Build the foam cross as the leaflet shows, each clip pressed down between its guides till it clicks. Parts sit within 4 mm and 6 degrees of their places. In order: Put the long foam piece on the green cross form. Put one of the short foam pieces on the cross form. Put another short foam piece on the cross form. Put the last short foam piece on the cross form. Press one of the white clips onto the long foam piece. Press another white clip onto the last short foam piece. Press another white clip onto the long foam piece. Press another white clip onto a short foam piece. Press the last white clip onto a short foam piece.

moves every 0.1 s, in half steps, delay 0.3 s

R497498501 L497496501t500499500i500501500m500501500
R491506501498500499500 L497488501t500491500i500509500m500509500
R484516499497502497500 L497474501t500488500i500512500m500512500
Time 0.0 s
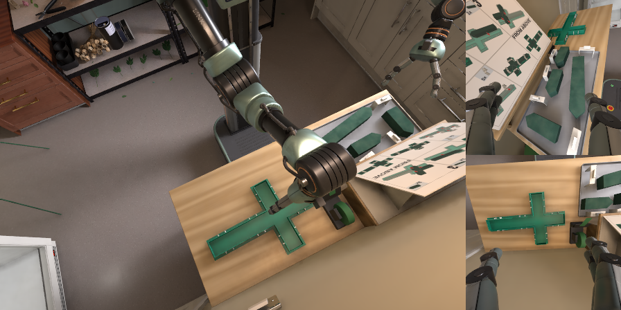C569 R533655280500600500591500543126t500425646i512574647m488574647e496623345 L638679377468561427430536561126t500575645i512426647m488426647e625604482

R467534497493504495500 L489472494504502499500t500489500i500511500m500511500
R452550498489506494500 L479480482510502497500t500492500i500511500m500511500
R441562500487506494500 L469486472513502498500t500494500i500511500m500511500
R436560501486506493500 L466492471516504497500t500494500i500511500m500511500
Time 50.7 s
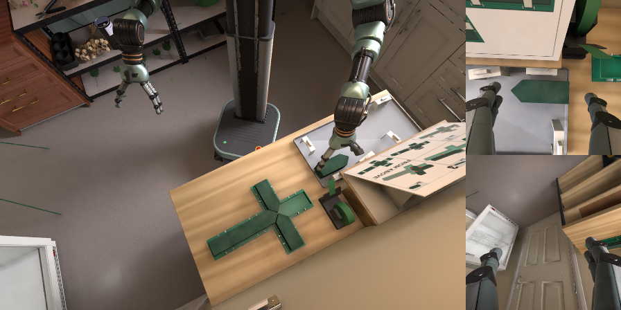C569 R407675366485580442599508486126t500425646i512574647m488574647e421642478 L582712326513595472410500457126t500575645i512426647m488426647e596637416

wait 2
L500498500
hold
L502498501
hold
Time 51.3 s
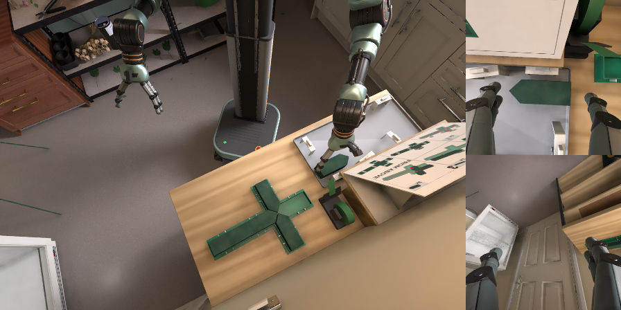C569 R407675366485580442599508486126t500425646i512574647m488574647e421642478 L582713326513595472410500457126t500575645i512426647m488426647e595638416

hold
hold
L499508502
L501522504498500499500
L501534504
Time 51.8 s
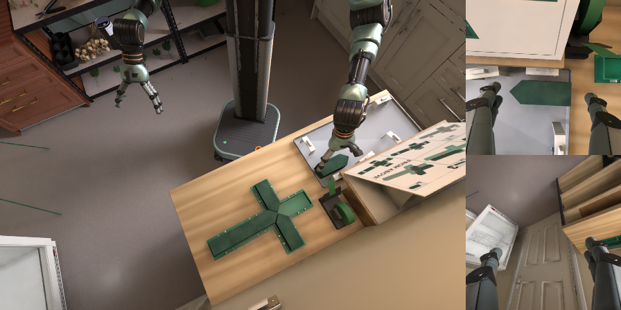C569 R407675366485580442599508486126t500425646i512574647m488574647e421642478 L582713326513595472410500457126t500575645i512426647m488426647e596638416

L499540504
L500538500
L499532502t500499500i500501500
L500520500t500495502i500504501m500503501
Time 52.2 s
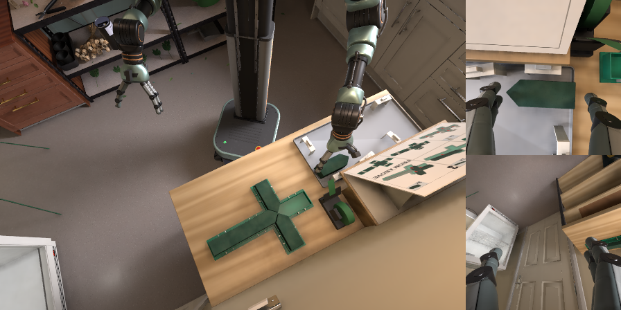C569 R407675366485580442599508486126t500425646i512574647m488574647e421642478 L583718326513595472410500457126t500575645i512426647m488426647e593639417

L499510502t500499500i500501500m500500499
Lt500496502i500503501m500503501
Lt500501499i500499499m500500499
Lt500498499i500502499m500504500
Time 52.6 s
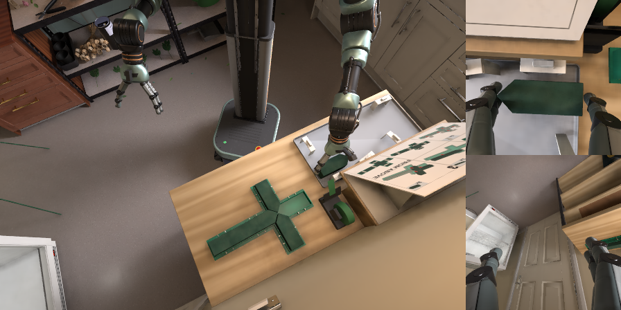C569 R407675366485580442599508486126t500425646i512574647m488574647e421642478 L582725326513595472410500457126t500573646i512428647m488427647e589641416

Lt500498498i500498499
Lt500496500m500504500
Lt500496500m500499500
Lt500496500
Lt500497501i500504501m500504501
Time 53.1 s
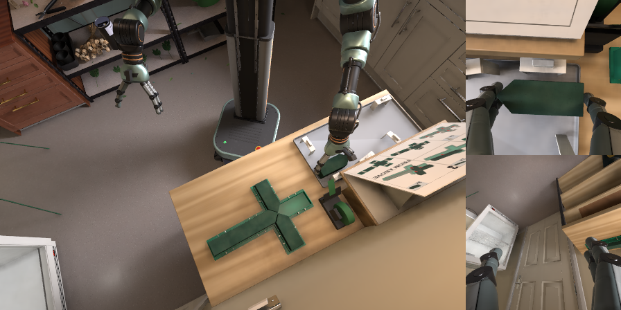C569 R407675366485580442599508486126t500425646i512574647m488574647e421642478 L583725326513595472410500457123t500570646i512429647m488430647e589641416

Lt500487504i500513504m500514503
Lt500476504i500521505m500522504
L501498503t500472503i500522505m500524504
L504496506t500472502
L508492513
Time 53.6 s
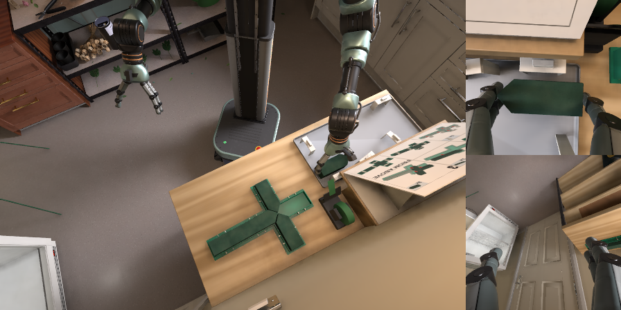C569 R407675366485580442599508486126t500425646i512574647m488574647e421642478 L582725326513595472410500457117t500565647i512430647m488432647e589641416

L516490527
L524492540m500522502
L532494549
L533494552
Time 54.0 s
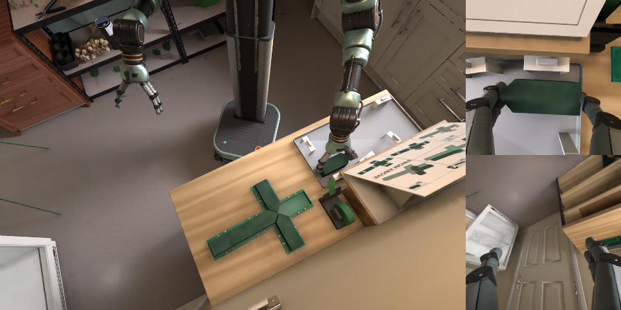C569 R407675366485580442599508486126t500425646i512574647m488574647e421642478 L584724328514595472410500457111t500562647i512434648m488435648e590641417

L533496552
L530498547
L523500538
L515502524
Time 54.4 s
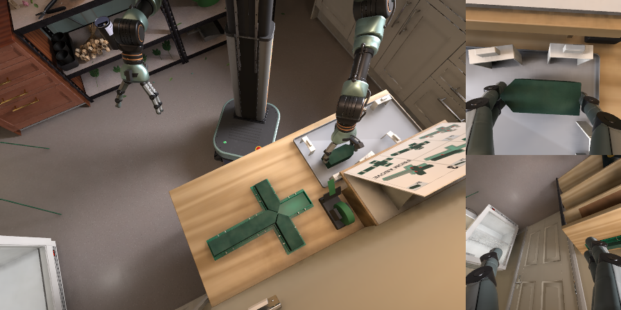C569 R407675366485580442599508486126t500425646i512574647m488574647e421642478 L590723337513595471410500457110t500562647i512434649m488436648e599635423

L506504513
L501508504t500481502i500513503m500516503
Lt500494501i500504501m500505501
Lt500501500i500499500m500499500
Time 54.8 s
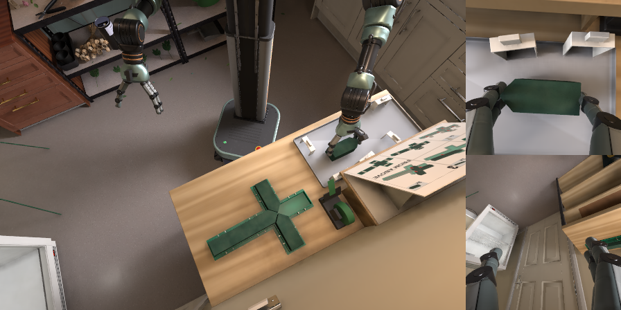C569 R407675366485580442599508486126t500425646i512574647m488574647e421642478 L595724344513595471410500457110t500561648i512434649m488436647e604630428

Lt500502500i500498500m500498500
Lt500503501m500498501
Lt500503501m500497501
Lt500508499i500499500m500495500
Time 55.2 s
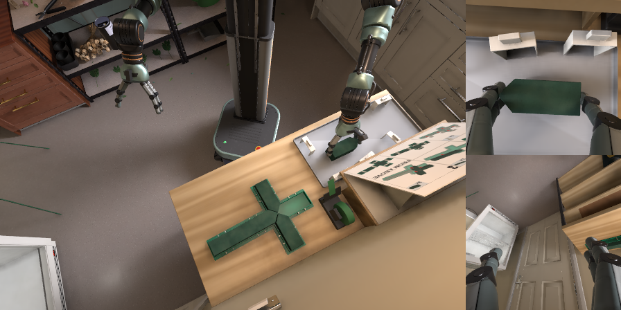C569 R407675366485580442599508486126t500425646i512574647m488574647e421642478 L595725344514595471410500457114t500564647i512432648m488433647e604630428

Lt500510498i500498500m500495500
Li500497500
Lt500502499i500498499
Li500499499m500501500
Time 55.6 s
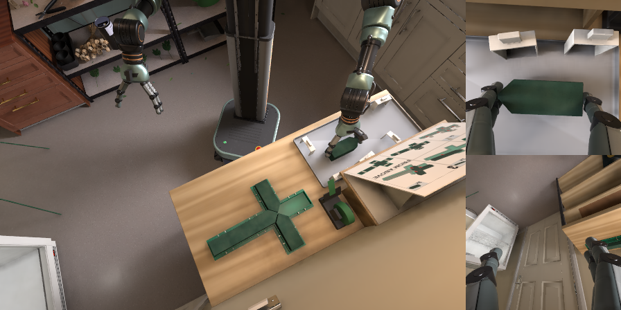C569 R407675366485580442599508486126t500425646i512574647m488574647e421642478 L595725344514595472410500457126t500571647i512428647m488428647e604630428

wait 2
L499480502t500492500i500508500m500508499
L499462502500502500500t500488500i500512500m500512499
L502452501503520503500t500489499i500512500m500510499
L502454501504538506500t500496500i500511500m500494500
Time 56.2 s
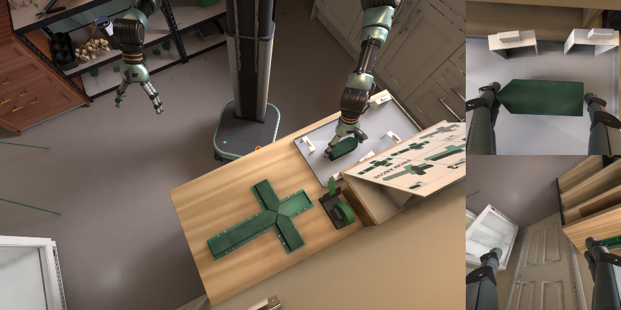C569 R407675366485580442599508486126t500425646i512574647m488574647e421642478 L595725344513595472410500457126t500575646i512425646m488426647e604630428

L503464499506550506500t500507500i500512500
L503476499506552506500i500512500
L503484499508552507500i500511500
L500488500509552505500i500512500
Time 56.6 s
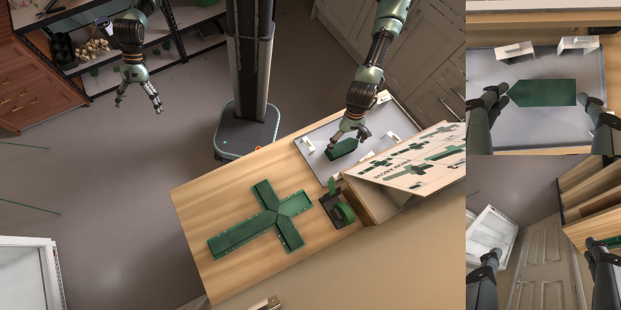C569 R407675366485580442599508486126t500425646i512574647m488574647e421642478 L595717344508596472405499470108t500563646i512440647m488435647e613622426

L501490498509552505500t500491501i500502500m500504501
L501492498509552505500t500478502i500508500m500514503
L501494498509554503500t500492500i500504500m500506500
L501494498508554501500t500492499m500508499
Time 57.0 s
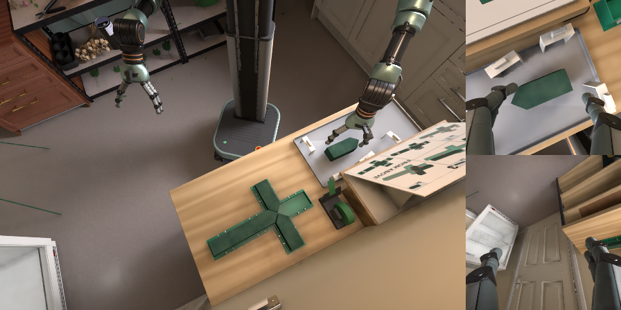C569 R407675366485580442599508486126t500425646i512574647m488574647e421642478 L595713344494597477400495507113t500571646i512454647m488428647e620613420

L498494499508552501500t500495498m500506498
L498496499510552501500t500493499m500508499
L498498499511554500500t500492499m500509499
L499496497510554497500t500491500m500510500
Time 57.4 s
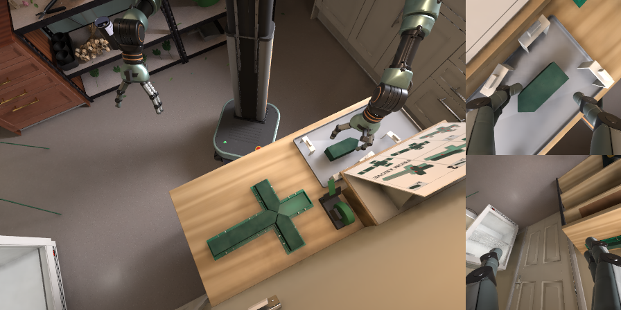C569 R407675366485580442599508486126t500425646i512574647m488574647e421642478 L595712344485598487410491543091t500557647i512460647m488438648e621612416

L499496497510554497500t500491500m500511500
L498498499508550496500m500511500
L497502501506540496500t500495500i500508499m500506500
L499504502505528498500t500499500i500501500m500502500
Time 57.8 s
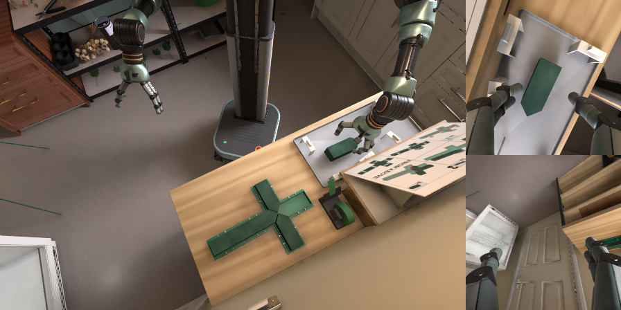C569 R407675366485580442599508486126t500425646i512574647m488574647e421642478 L595712343483598501433487573075t500547645i512460647m488449647e617617412

L500502500503514499500t500494500i500503500m500505500
Lt500501500i500496500m500502500
Li500497500
hold
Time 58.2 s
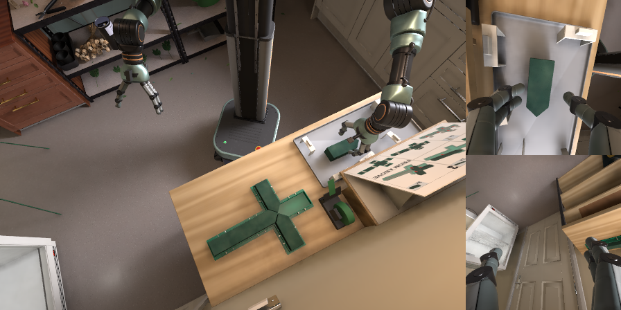C569 R407675366485580442599508486126t500425646i512574647m488574647e421642478 L595712343486598510456485588062t500540646i512464646m488458647e613623409

L499500502
L499510502500502500500
L500522500500504500500
L500534500
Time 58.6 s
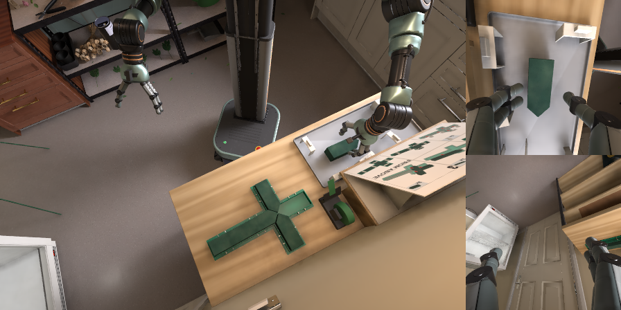C569 R407675366485580442599508486126t500425646i512574647m488574647e421642478 L595713343487598511458484589063t500541646i512461647m488460647e612623409

L498540499
L497540503
L497532501
L499520502t500494499i500505499m500505499
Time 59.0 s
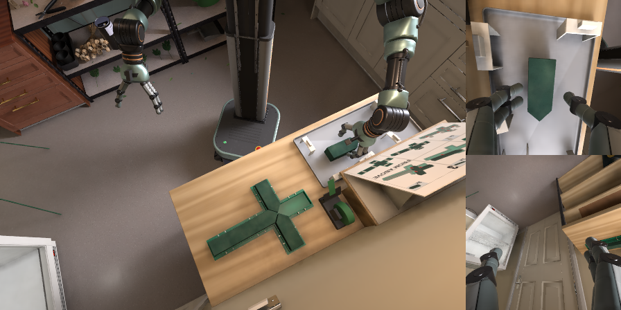C569 R407675366485580442599508486126t500425646i512574647m488574647e421642478 L595717343487598511459484590064t500541646i512460647m488460647e609627408

L499508502t500497500i500503500m500503500
L501502503t500495500i500505500m500505500
Lt500495500i500505500m500505500
Lt500495500i500505500m500505500
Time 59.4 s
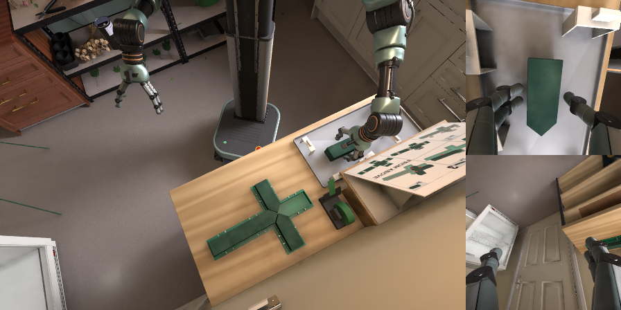C569 R407675366485580442599508486126t500425646i512574647m488574647e421642478 L595724343487598511459484590062t500540645i512461646m488461647e604631407

Lt500495500i500505500m500505500
Lt500501500i500504500m500505500
Lt500495500i500503500m500503500
Lt500485496i500510498m500510498
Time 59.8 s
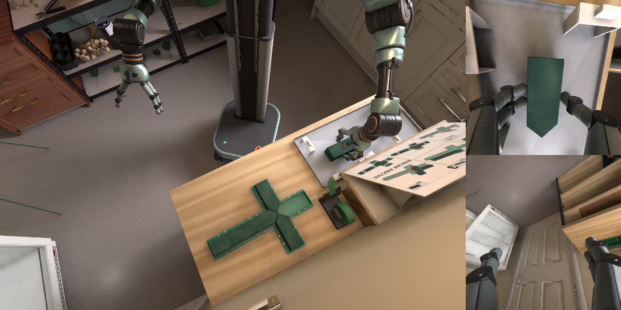C569 R407675366485580442599508486126t500425646i512574647m488574647e421642478 L595725343487598511459484590050t500534645i512467646m488467646e603631407

Lt500475492i500516496m500517496
Lt500474491i500519495m500520495
L499494502t500474491i500521494m500522494
L499478502i500521494
L496456499500502500500t500476492
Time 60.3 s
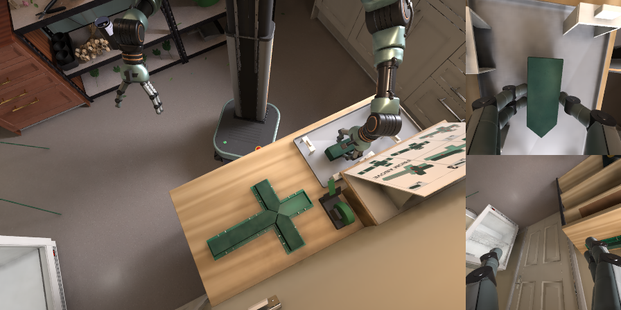C569 R407675366485580442599508486126t500425646i512574647m488574647e421642478 L595725343487598511459484590043t500530645i512469646m488469647e603631408

L484426497500516500500
L467406493500532500500
L453416490500548500500
L445438487500556500500
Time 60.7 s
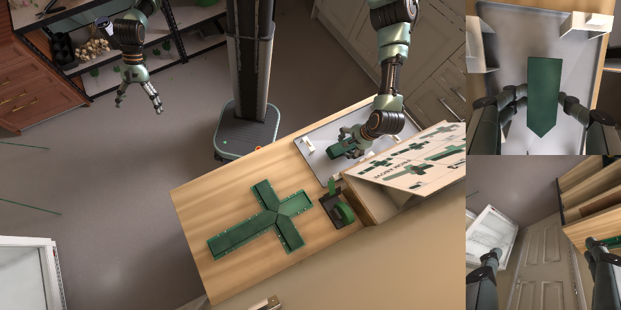C569 R407675366485580442599508486126t500425646i512574647m488574647e421642478 L594719342487599511461484591042t500529644i512470646m488470647e606629408

L439456485500562500500
L441466481500562500500
L443474482500562500500
L443478480500562500500
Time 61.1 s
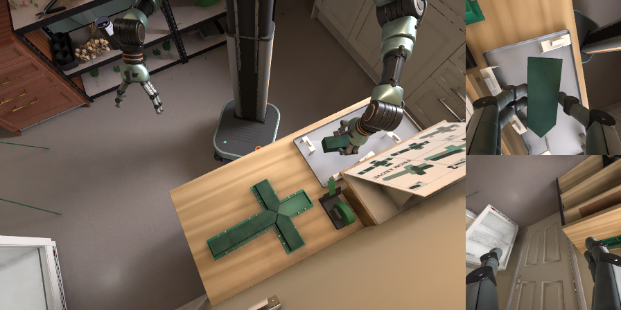C569 R407675366485580442599508486126t500425646i512574647m488574647e421642478 L585704340492599515494485599042t500529644i512470646m488470647e609626407

L447482482500562500500
L448484478500562500500
L451488477500562500500
L454490475500560500500
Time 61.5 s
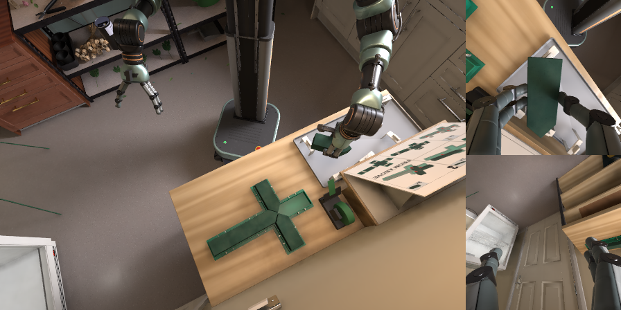C569 R407675366485580442599508486126t500425646i512574647m488574647e421642478 L573699336499599517538485591042t500529644i512470646m488470647e597635403

L456490474500560500500
L459490471500560500500
L462492468500560500500
L466494465500562500500
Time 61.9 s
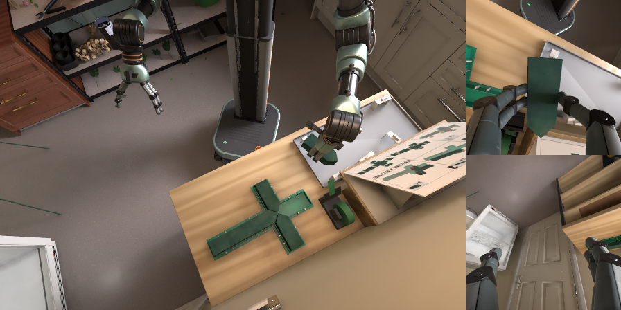C569 R407675366485580442599508486126t500425646i512574647m488574647e421642478 L563697330506599516574485566042t500529644i512470646m488470647e582643399

L468496464500562500500
L469496462498562499500
L474498459498560499500
L475498455498562499500
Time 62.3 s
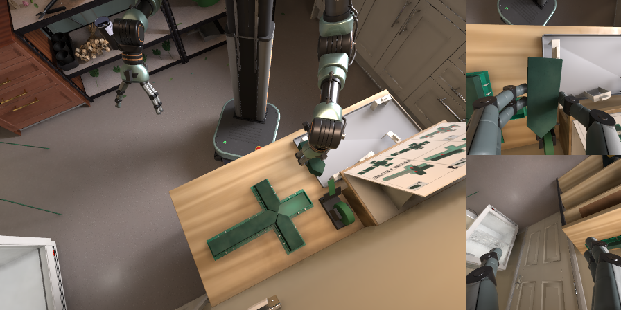C569 R407675366485580442599508486126t500425646i512574647m488574647e421642478 L556696323513598512595485528042t500529644i512470646m488470647e569646394

L478500454500562500500
L480502453499562502500
L484504450499562502500
L486506449498560499500
